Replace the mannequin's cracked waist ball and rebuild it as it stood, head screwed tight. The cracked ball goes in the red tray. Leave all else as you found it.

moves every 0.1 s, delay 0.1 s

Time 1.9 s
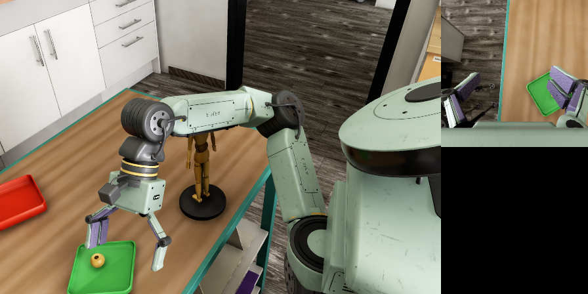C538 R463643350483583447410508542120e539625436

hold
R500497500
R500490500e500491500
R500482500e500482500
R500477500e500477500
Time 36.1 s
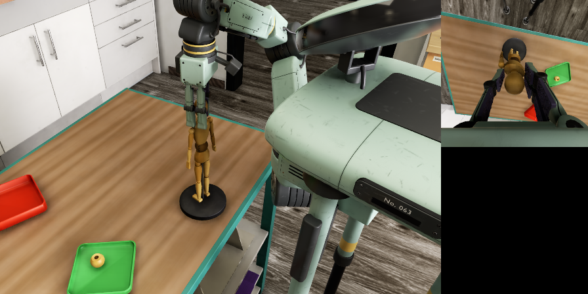C538 R494617424500600500451500413040e548601482

R500500500500552500500e500500500
R500501500500552500500e500500500
R500501500500552500500e500500500
R500499500498541499500e500502502
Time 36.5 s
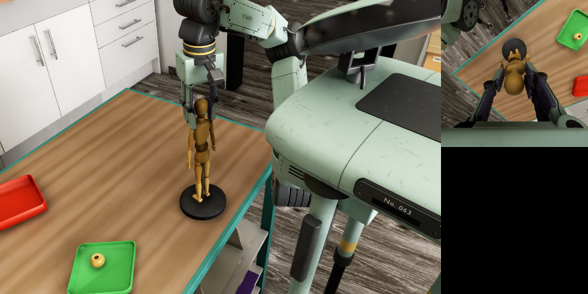C538 R494617424500600500404500472040e548601482

R500496500494520499500
R500494500489505500500
R500491501485500500500
R500490501484500500500
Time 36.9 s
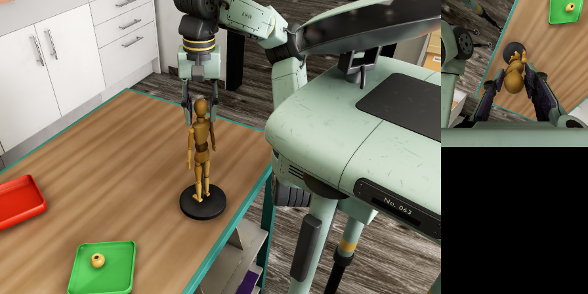C538 R494616424500600491400500500040e548603484

R500491500485500500500
R500493500488500500500
R500495500492500500500
R500497500495500500500
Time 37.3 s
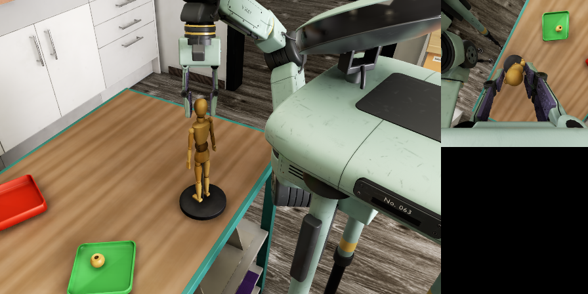C538 R494612425500595470400500500040e548610489

hold
hold
R500500500500499500479
hold
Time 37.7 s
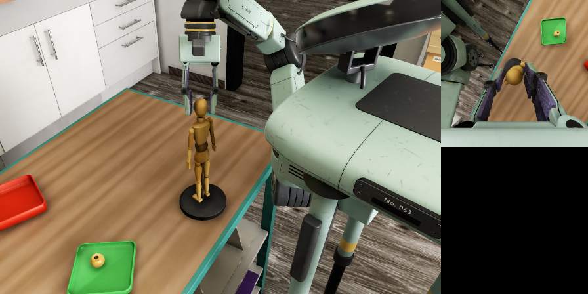C538 R494611425500594466400500500040e549611489

hold
hold
hold
hold
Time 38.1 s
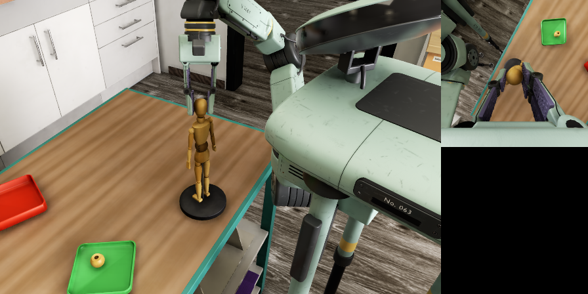C538 R494611425500594466400500499029e548611489

hold
hold
hold
R500500500500496500500
